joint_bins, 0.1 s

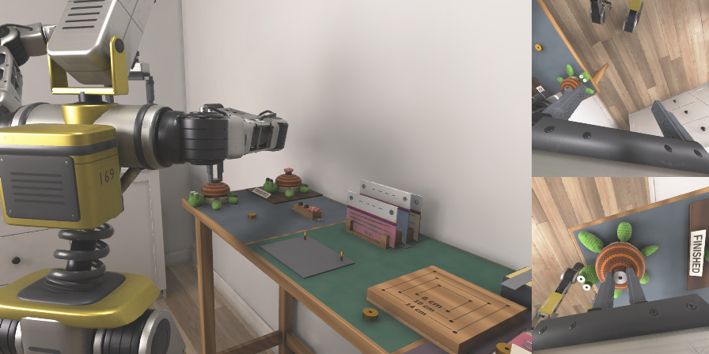R joints 85 20 -79 72 -98 97 13, 532 -93 80, 0 0 -100, 62 -78 0, 21. L joints 136 29 -103 93 -50 98 -118, 389 108 317, 0 0 -100, 0 100 0, 110. Torso joints 367. Base. Camera -662 -463 383, 96 16 -23, 17 -99 0

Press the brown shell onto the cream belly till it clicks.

127 128 127 128 127 127 128 28 128 128 128 128 128 128 128 255 128 128 128 128
